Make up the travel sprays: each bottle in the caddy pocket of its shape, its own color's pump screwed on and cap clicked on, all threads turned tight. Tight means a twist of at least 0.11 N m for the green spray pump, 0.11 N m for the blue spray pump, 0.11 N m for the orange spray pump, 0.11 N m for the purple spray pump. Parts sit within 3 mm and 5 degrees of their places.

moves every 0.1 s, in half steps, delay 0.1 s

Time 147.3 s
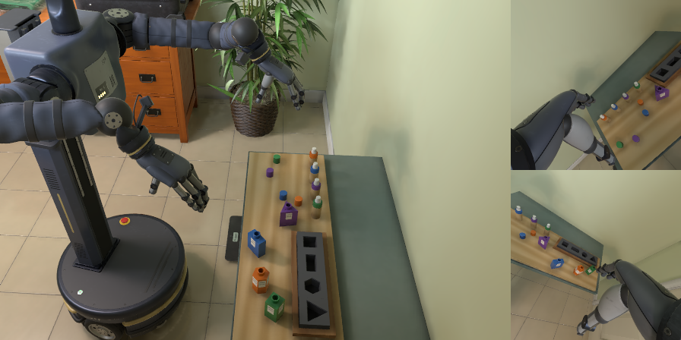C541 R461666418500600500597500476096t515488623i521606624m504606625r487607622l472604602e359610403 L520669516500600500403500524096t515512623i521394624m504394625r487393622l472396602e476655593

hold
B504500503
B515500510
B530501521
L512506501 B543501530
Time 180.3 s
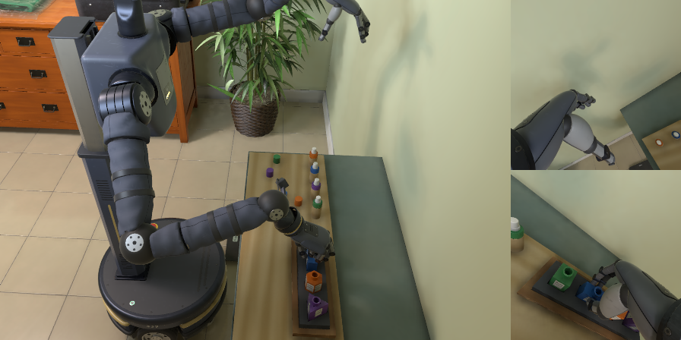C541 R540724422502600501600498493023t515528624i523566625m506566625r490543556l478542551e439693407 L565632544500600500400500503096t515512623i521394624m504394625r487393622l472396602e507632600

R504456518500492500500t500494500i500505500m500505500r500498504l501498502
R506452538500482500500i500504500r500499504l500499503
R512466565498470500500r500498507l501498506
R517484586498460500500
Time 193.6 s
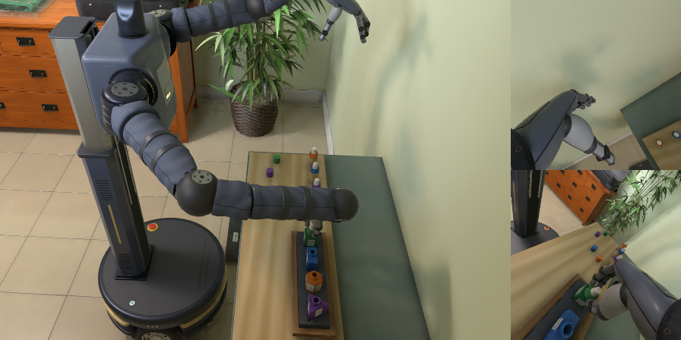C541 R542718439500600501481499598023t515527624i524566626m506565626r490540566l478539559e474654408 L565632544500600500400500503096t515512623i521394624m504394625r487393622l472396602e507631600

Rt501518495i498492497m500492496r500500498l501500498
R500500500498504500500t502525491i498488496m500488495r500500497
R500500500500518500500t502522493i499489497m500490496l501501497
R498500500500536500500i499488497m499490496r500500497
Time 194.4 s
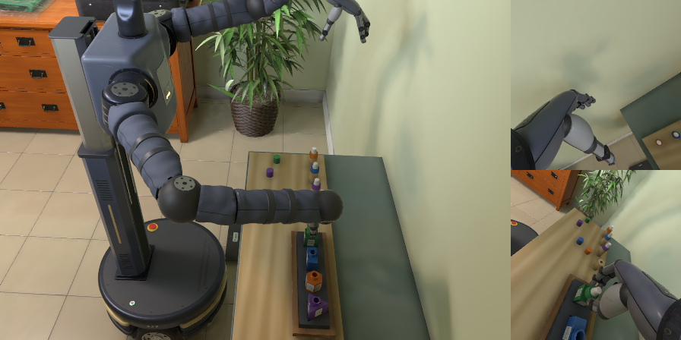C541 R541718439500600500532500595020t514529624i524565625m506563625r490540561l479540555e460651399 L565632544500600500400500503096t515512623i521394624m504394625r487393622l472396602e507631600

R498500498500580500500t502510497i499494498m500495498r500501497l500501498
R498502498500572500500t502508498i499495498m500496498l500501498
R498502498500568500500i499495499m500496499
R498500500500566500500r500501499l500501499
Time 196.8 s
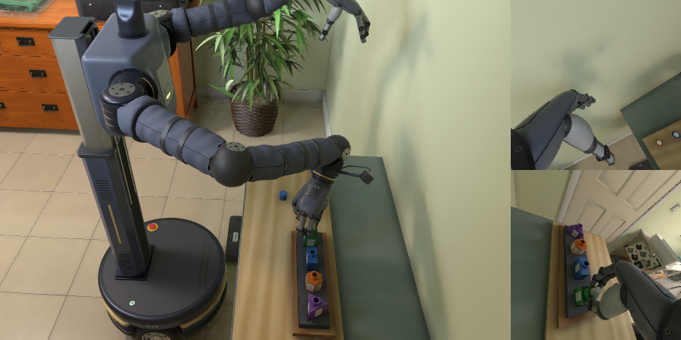C541 R541718440500600500433500425021t515528624i524565625m506563625r490542556l478542551e491648425 L565632544500600500400500503096t515512623i521394624m504394625r487393622l472396602e507632600

Rt501498500i500502500m500502500
R500500500t501497500i500504500m500503500
R500500500500500500500t501496500i500505500m500504500
Rt500497500m500505500r500500501l500500501
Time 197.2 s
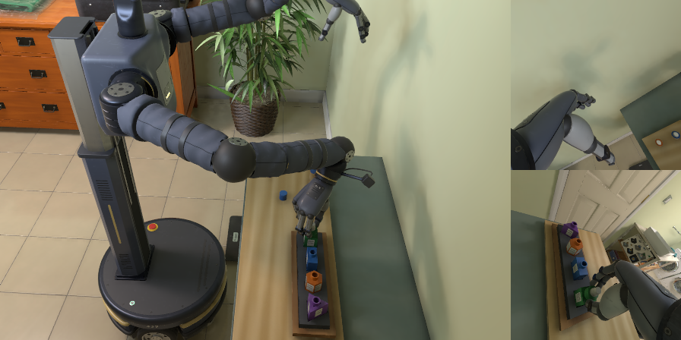C541 R541718440500600500431500427027t515525624i524568625m507566625r490542556l478542551e491647425 L565632544500600500400500503096t515512623i521394624m504394625r487393622l472396602e507631600

Rr500500503l501498503
R500498500500496500500r500499503l500499503
R502498500500482500500r500498507l501498505e498480500
R502500500500462500500
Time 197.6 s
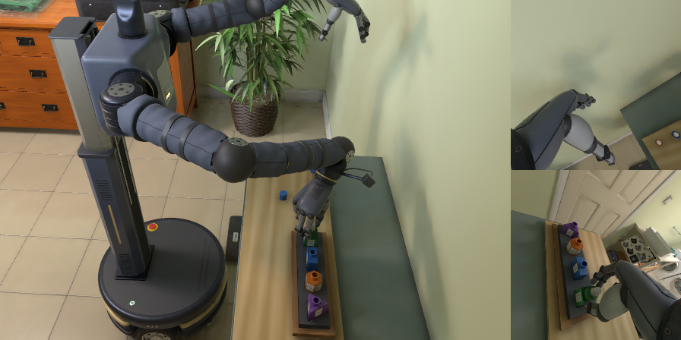C541 R541718440500600500433500425033t515523624i524571625m507570625r490542559l478540554e491645425 L565632544500600500400500503096t515512623i521394624m504394625r487393622l472396602e507631600

R500500500500438500500r500500504l500500503e486474483
R500500498500420500500r500500502l500500502
R500498500500412500500r500500502
R498500500500412500500l501500501
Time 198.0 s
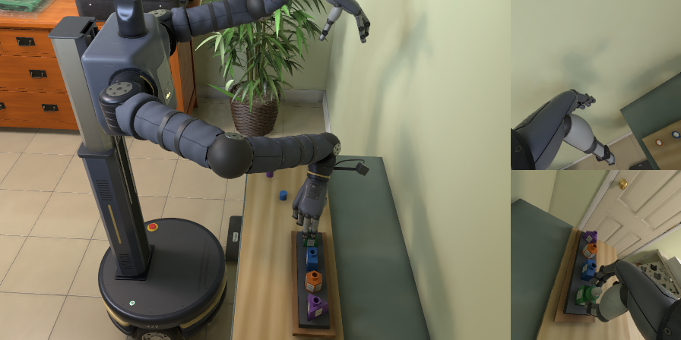C541 R541718440500600500478500402033t515523624i524571625m507570625r490541565l478540558e487640419 L565632544500600500400500503096t515512623i521394624m504394625r487393622l472396602e507631600

R498500500500412500500l501500501
R498500500500412500500
R498498500500412500500
R498500498500412500500e439494454
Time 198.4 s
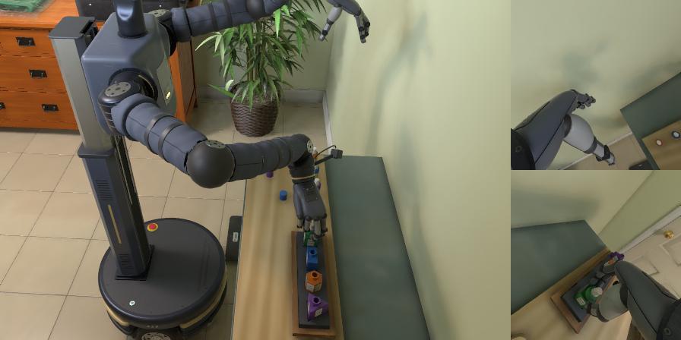C541 R541718440500600500545500411033t515523624i524571625m507570625r490540566l479539559e475639408 L565632544500600500400500503096t515512623i521394624m504394625r487393622l472396602e507631600

R500500498500412500500
R500500500500412500500
R498500500502412500500e427518459
R500500498502414500500
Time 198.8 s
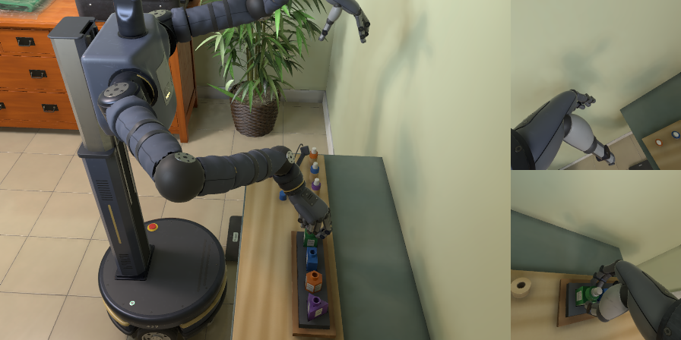C541 R541718440499600500591501459033t515523624i524571625m507570625r490540566l479539559e461640399 L565632544500600500400500503096t515512623i521394624m504394625r487393622l472396602e507631600

R499500496502422500500
R500500498500430500500
R502498500500434500500
R502500498500440500500
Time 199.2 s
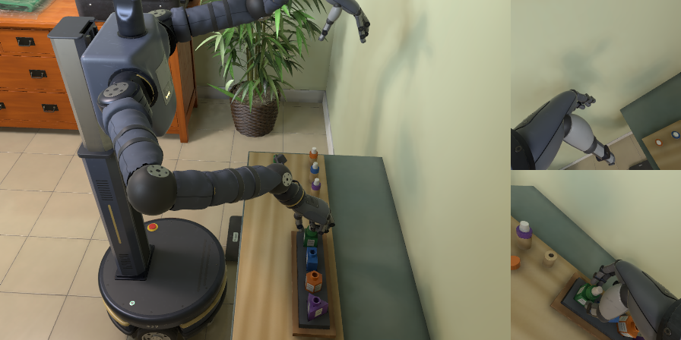C541 R541718440499600500599501516033t515523624i524571625m507570625r490540566l479539559e453640396 L565632544500600500400500503096t515512623i521394624m504394625r487393622l472396602e507631600

R502500498502444498500e498512498
R502500498500444498500e500526498
R500500498500442500500e506532501
R500500500500438500500e513534505 Le500502500
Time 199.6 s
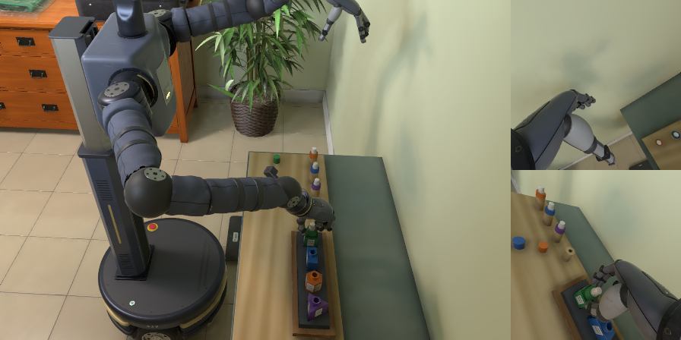C541 R541718439500600499583500556033t515523624i524571625m507570625r490540566l479539559e453645396 L565632544500600500400500503096t515512623i521394624m504394625r487393622l472396602e507632600

R500500502500432500500e525536511
R498500502500422500500
R498500502500414500500
R500498502500410500500
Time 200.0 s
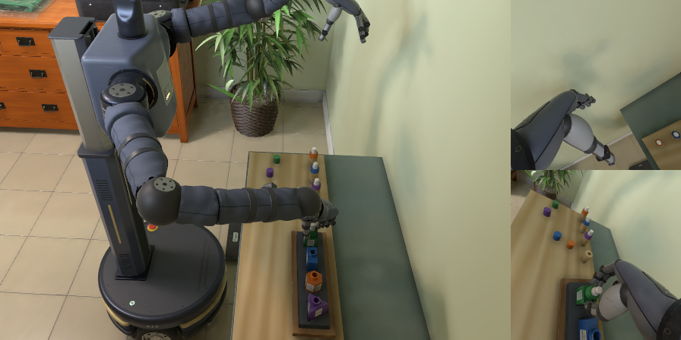C541 R541718439500600500541500591033t515523624i524571625m507570625r490540566l479539559e462651399 L565632544500600500400500503096t515512623i521394624m504394625r487393622l472396602e507632600

R500500500500420500500t500505500i500495500m500495500
R500500500500438500500
R500500500500460500500i500494500m500495500
Rt499500500i500499500m500499500
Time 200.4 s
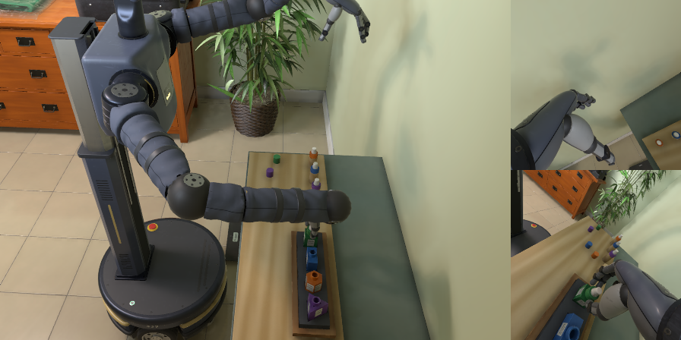C541 R541718440500600501489499599025t516527624i524567626m507566625r490540566l479539559e473654406 L565632544500600500400500503096t515512623i521394624m504394625r487393622l472396602e507632600

Rt500510497i499495498m500495498r500500499
Rt502521493i498490497m499490496r500500497l500500497
Rt502522493i498490497m499489496
Ri499490497m499489496r500500497
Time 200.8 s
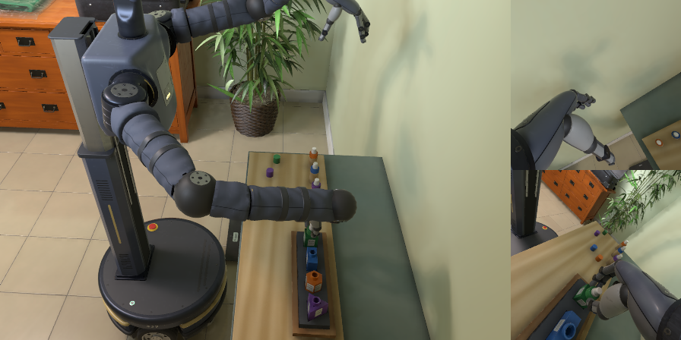C541 R541718439500600500485500599020t515530623i523564625m506565625r490540564l479540557e473654407 L565632544500600500400500503096t515512623i521394624m504394625r487393622l472396602e507632600

Rr500500497l501501498
R500498500500508500500t501518494m500490496l501501498
R500498500500524500500t501516495i499492498m500491497r500500497l501501498
R498500500500548500500t501512497i499494499m500494498l500500498e463488473
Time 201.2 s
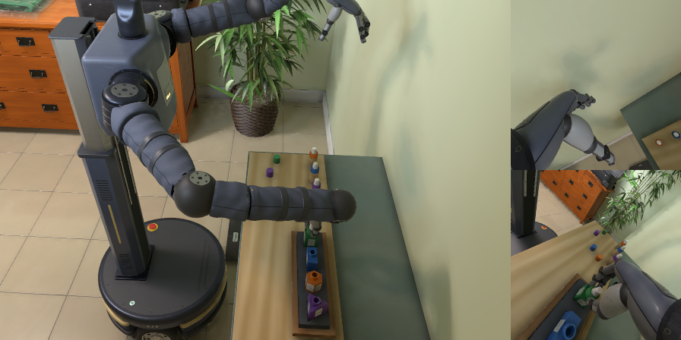C541 R541718439500600500490500600019t515530624i524564625m506564625r490540561l479540555e471654405 L565632544500600500400500503096t515512623i521394624m504394625r487393622l472396602e507632600

R498500500500570500500t501511497i499495499r500501497l500500498
R498500500500582500500l500500498
R498500500500586500500t501508498i499496499m500495498r500501498l500501498
R500500500500582500500t501509498r500501498
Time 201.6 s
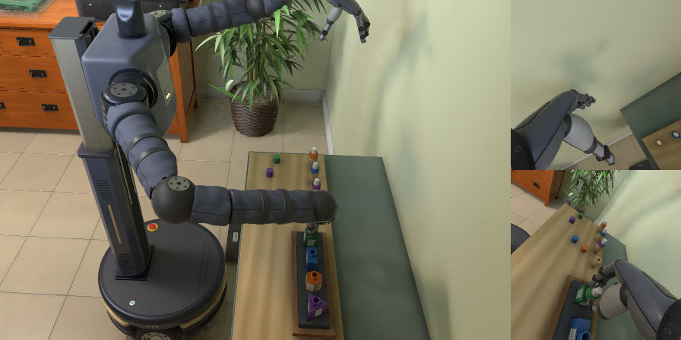C541 R541718439499600500543500590020t515529624i524564625m506565625r490541558l479541552e458651398 L565632544500600500400500503096t515512623i521394624m504394625r487393622l472396602e507632600

R500500500500574500500t501510498e464480483
R500500500500568500500r500501499
R500500502500564500500r500501499
R498500502500562500500t502509498
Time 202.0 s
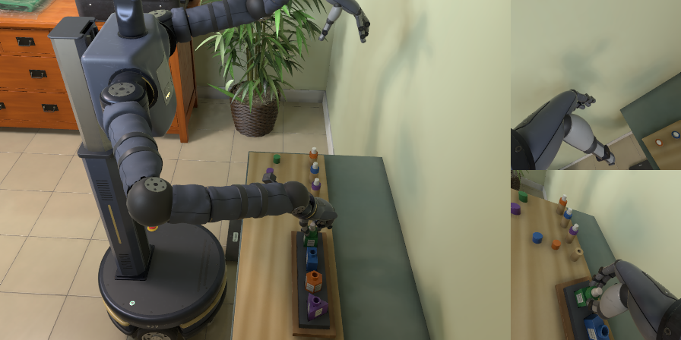C541 R541718440499600500584501554020t514529624i524564625m506565625r490542556l478541551e452647395 L565632544500600500400500503096t515512623i521394624m504394625r487393622l472396602e507632600

R500500500500562500500t502508498
R500502500500566500500
R500500502500572500500m500496499
R502500500500578500500
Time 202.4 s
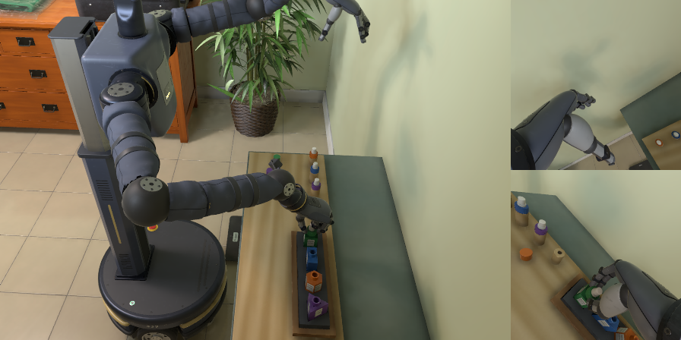C541 R541718440499600500600500509020t515529624i524564625m506565625r490543556l478541551e452648395 L565632544500600500400500503096t515512623i521394624m504394625r487393622l472396602e507632600

R502500500500584500500
R502500502498588500500t502507498
R502500500498588500500
R500500500500588500500e570506540
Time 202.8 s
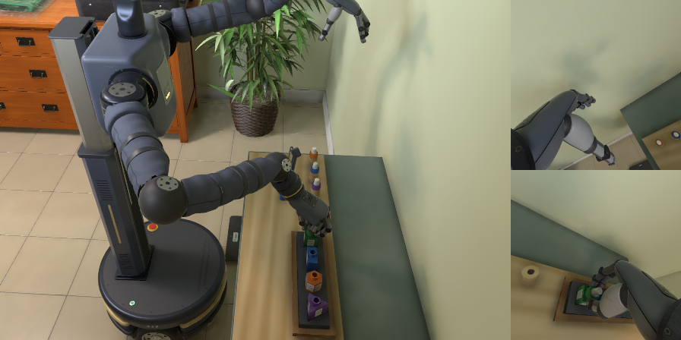C541 R541718440500600500585500448020t515529624i524564625m506565625r490543556l478541551e463650400 L565632544500600500400500503096t515512623i521394624m504394625r487393622l472396602e507632600

R500500500500590500500
R500500500500590502500t501509498m500495498
R500500502500588502500t501510498e562512548
R500500502500588502500t502511497i499494498m500494498
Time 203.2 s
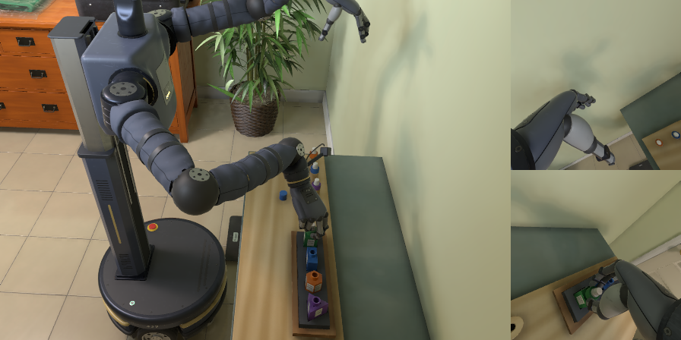C541 R541718440501600501534500406020t515529624i524564625m506564625r490543556l478541551e477652410 L565632544500600500400500503096t515512623i521394624m504394625r487393622l472396602e507632600

R502500500500588502500
R500500500500588502500e545500545
R498502500500588502500e548478549
R500500500498578500500t502509498i499496499m500495498e535470539
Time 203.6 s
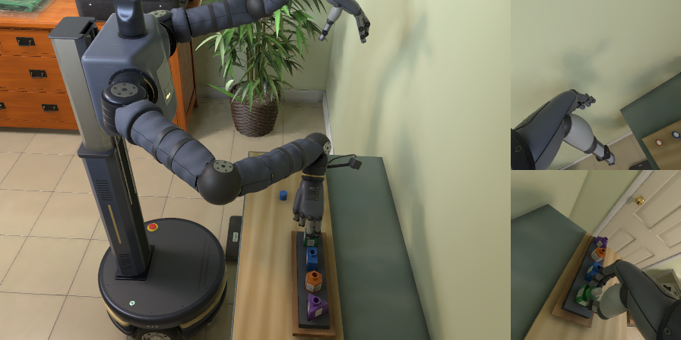C541 R541719440500600501468501405020t515529624i524563625m506564625r490543556l478541551e487652420 L565632544500600500400500503096t515512623i521394624m504394625r487393622l472396602e507632600

R500500500500562500500t501508498e525474529
R500498500500542500500t501504499i499498499m500498499e517480521
R500500500500522500500t499500500i500499500m500500501
R500500500500508500500t500499500i500501500m500501500
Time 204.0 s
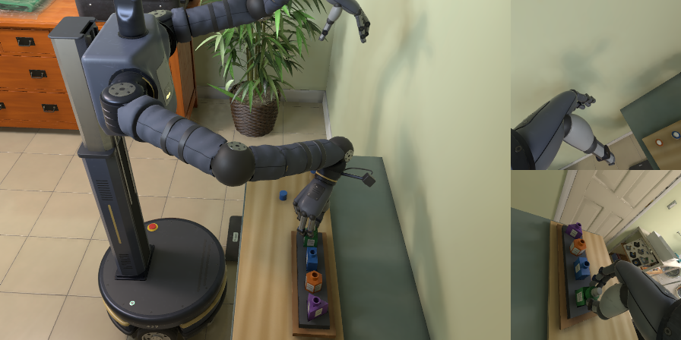C541 R541719440500600500432500426021t515528624i524564625m506565625r490543556l478541551e491648425 L565632544500600500400500503096t515512623i521394624m504394625r487393622l472396602e507632600

Rt500498500i500503500m500503500e502494502
Rt501497500i500504500m500504500
R500498500500500500500t501496500i500504500m500504500
R500498500t500497500i500503500m500503500r500499502l500499501
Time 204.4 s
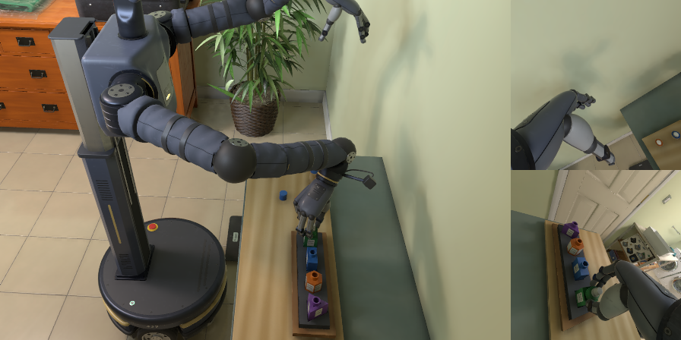C541 R541719440500600500431500428027t515525624i524567625m506568626r490543556l478541551e492647425 L565632544500600500400500503096t515512623i521394624m504394625r487393622l472396602e507632600

Ri500502500r500499504l500499503
R500500500500490500500i500502500r500497505l501497504e500490498
R498500502500474500500r500499506l501499505e497476497 Le500500502
R498500502500452500500
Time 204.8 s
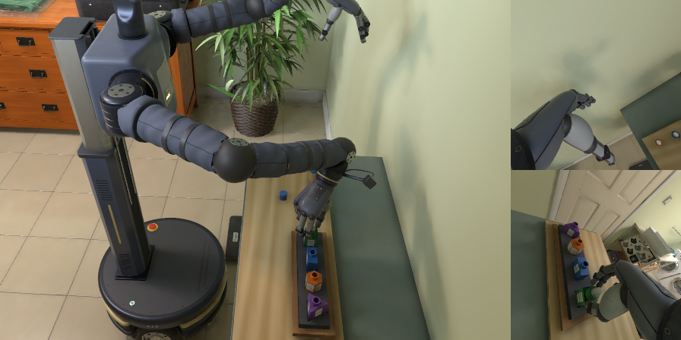C541 R542718440500600500435500424032t515523624i524570625m506570625r490540560l479539555e492645425 L565632544500600500400500503096t515512623i521394624m504394625r487393622l472396602e507632600

R498500500500430500500r500501503l500500503
R500498498500418500500r500500502e472474467
R498500498500414500500r500500502l500500502
R498500500500414500500
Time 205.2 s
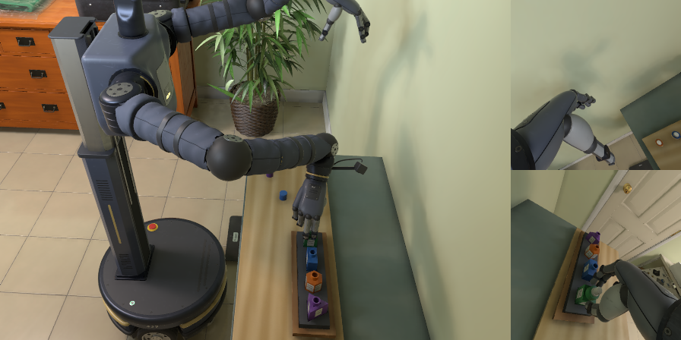C541 R541719440500600500476500403032t515523624i524571625m506570625r490541564l479539558e488641421 L565632544500600500400500503096t515512623i521394624m504394625r487393622l472396602e507632600

R498500500500414500500
R500500500500412500500
R500500500500412500500
R498498500502414500500
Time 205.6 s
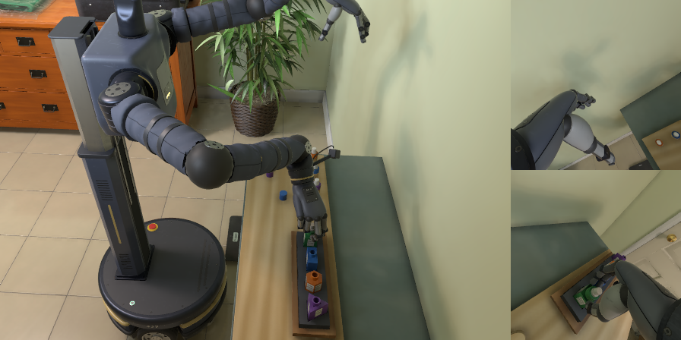C541 R541719440499600500549500413032t515523624i524571625m506570625r490541566l478539559e475639408 L565632544500600500400500503096t515512623i521394624m504394625r487393622l472396602e507632600

R498500498502414500500e431498454
R500500498500414500500
R500500500500412500500
R500500498502416500500e438522469
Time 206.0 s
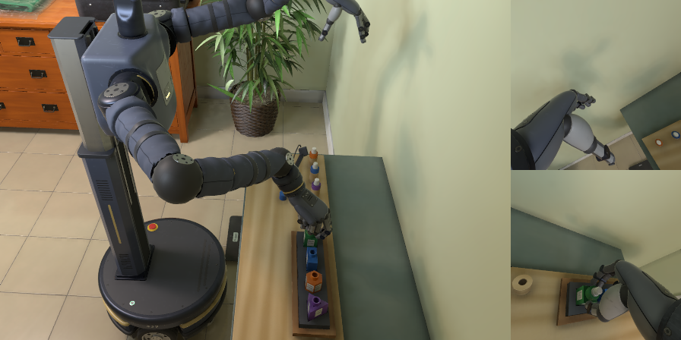C541 R541719440499600500589501454032t515523624i524571625m506570625r490541566l478539559e464639401 L565632544500600500400500503096t515512623i521394624m504394625r487393622l472396602e507632600

R499500496502422500500
R499500496502428500500
R502498498502436500500
R502500500500444500500
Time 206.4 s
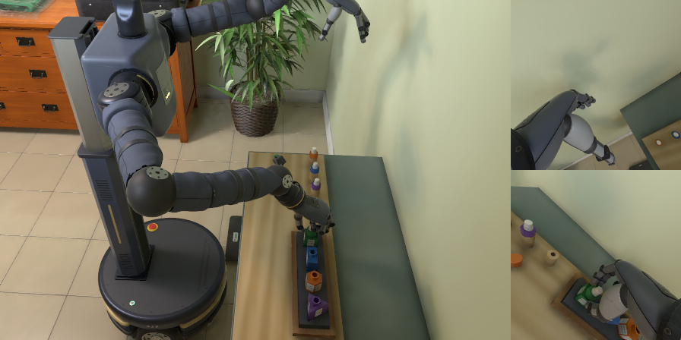C541 R541719440499600500598501519032t515523624i524571625m506570625r490541566l478539559e453641396 L565632544500600500400500503096t515512623i521394624m504394625r487393622l472396602e507632600

R502500500500446498500
R502500498500444498500e506520501
R502500498500442500500e508532500
R498500500500438500500e513536505 Le500498500
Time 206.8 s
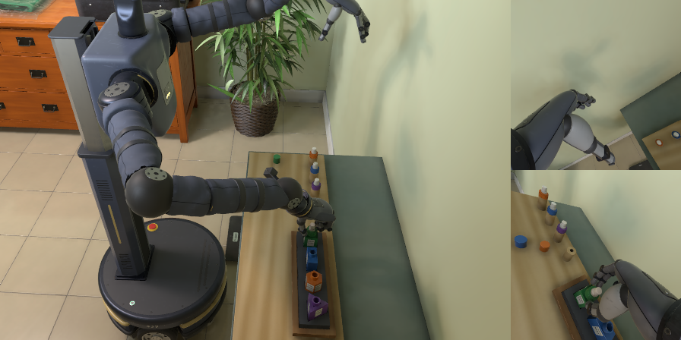C541 R541719439500600500582500558032t515523624i524571625m506570625r490541566l478539559e454645396 L565632544500600500400500503096t515512623i521394624m504394625r487393622l472396602e507632600

R500500502500428500500
R500500502500418500500
R500498502502412500500
R500500500500414500500t500503500i500498500m500496500
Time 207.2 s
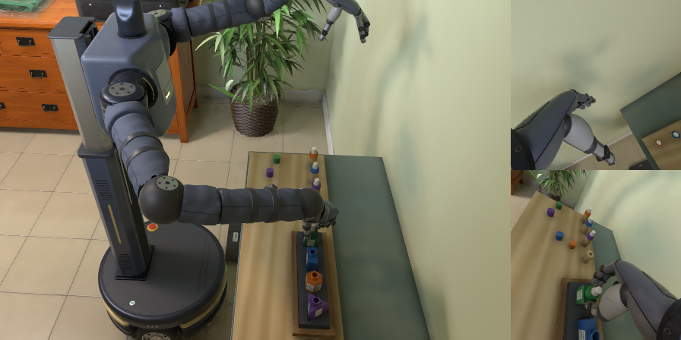C541 R541719439500600500538500593032t515523624i524571625m506570625r490541566l478539559e463651400 L565632544500600500400500503096t515512623i521394624m504394625r487393622l472396602e507631600

R500500500500430498500t500504500i500496500m500495500
R500500502500450500500t500504500m500495500e545500529
R500500500500474500500t500504500i500496500m500496500
R500498500t500499500i500501500m500499500
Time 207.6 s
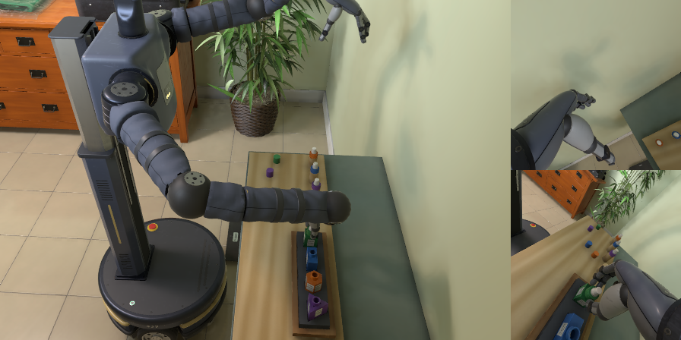C541 R541719440500600501492499600025t515527624i524567625m506566626r490541566l478539559e472652406 L565632544500600500400500503096t515512623i521394624m504394625r487393622l472396602e507632600

Rt501510497i499496499m500495497r500500499l500500499
Rt502517495i499493498m500492496r500500497l501500497
Rt501512497i499495499m500494498
Rt501515496i499493498m499492497r500500497
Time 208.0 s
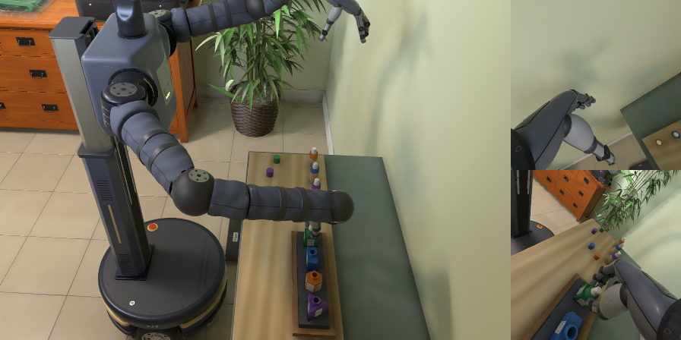C541 R541719439500600501491499600020t515529623i524566625m506564625r490541564l479539557e472652406 L565632544500600500400500503096t515512623i521394624m504394625r487393622l472396602e507632600

R498498500498516500500t501517495i499492498m499490497r500500497l501500498
R498500500500536500500m500491496l500500498
R500500498500558500500i499491498m500490497r500500497l500500498
R498500498500576500500i499492498m500491497l500500498
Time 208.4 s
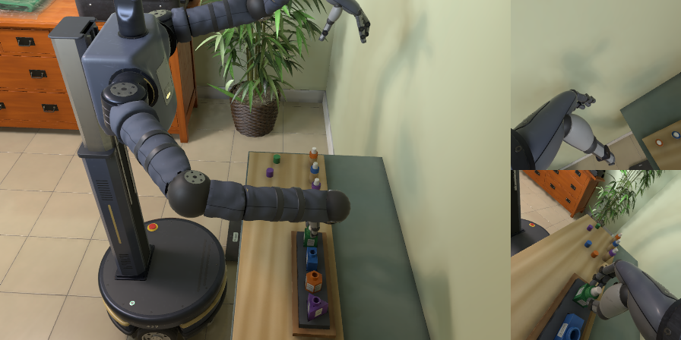C541 R541719440500600500504500600020t515530624i524565625m506564625r491540561l479539555e469652404 L565632544500600500400500503096t515512623i521394624m504394625r487393622l472396602e507632600

R498500498500586500500t502518495r499501497l500501498
R498500498500586500500e443478472
R498500498500578500500
R498500498500568500500t502515496i499493498r500501498l500501499
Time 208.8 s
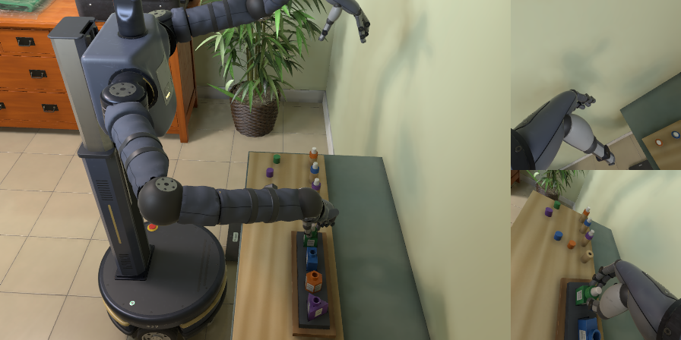C541 R541719439499600500566501575020t515530624i524565625m506564625r490541558l479540553e455648396 L565632544500600500400500503096t515512623i521394624m504394625r487393622l472396602e507632600

R498500500500562500500t502513496i499494498m500493497
R498502500500560500500t502511497i499495499m500494498r500501499l500501499
R498502500500560500500t502510497r500501499l500501499
R498500500500562500500i499496499e496518499 Le500502500
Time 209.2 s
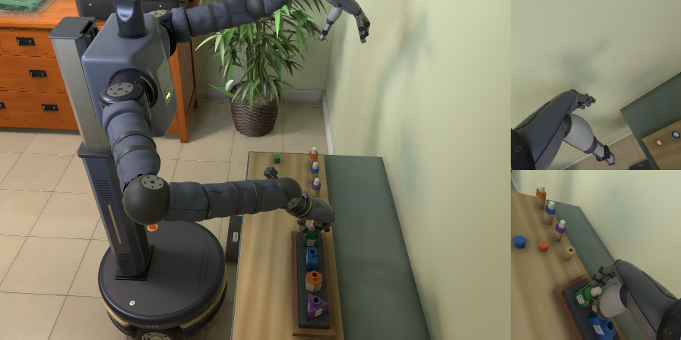C541 R541719439500600500593500536020t515529624i524565625m506564625r490542556l478541551e451646395 L565632544500600500400500503096t515512623i521394624m504394625r487393622l472396602e507632600

R498502500500570500500e503532503
R500502500500580500500i499495499
R500500500500588500500
R500500502500590500500t501514496i499493498m499492497
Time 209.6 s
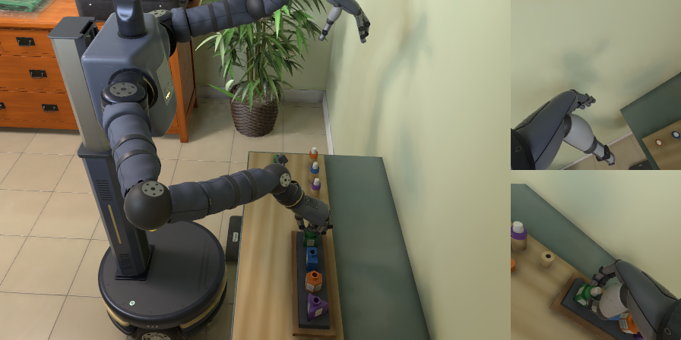C541 R541719439500600501598500482021t515529624i524565625m506564625r490543556l478542551e455651396 L565632544500600500400500503096t515512623i521394624m504394625r487393622l472396602e507632600

R500502502498590502500t502523492i498488496m499488495r500500501l501500501
R500500502498590502500t503528489i498486495m499486493
R500500502500590502500t503529489i498485496m500485494e573508543
R500502500500590502500i498485495r500501499
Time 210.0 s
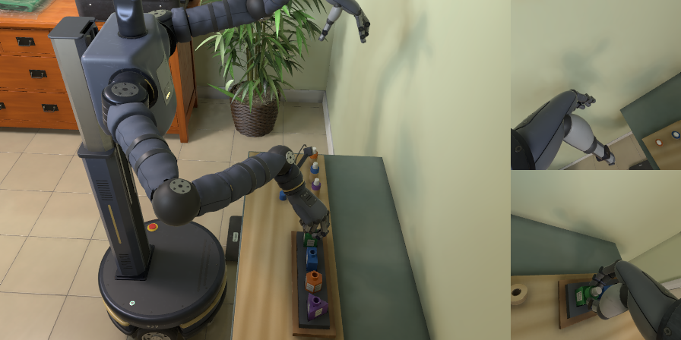C541 R541719440501600500571500430019t515530624i524565625m506563625r490543556l478542551e465654402 L565632544500600500400500503096t515512623i521394624m504394625r487393622l472396602e507632600

R498500500498592502500t503528489l500500499
R498502502498592502500t503526490i497488495m499487494
R500504502500590502500t503524492i498489497m499488495e554506550
R500504502500588502500t505522493i498491497m499489496e551480548
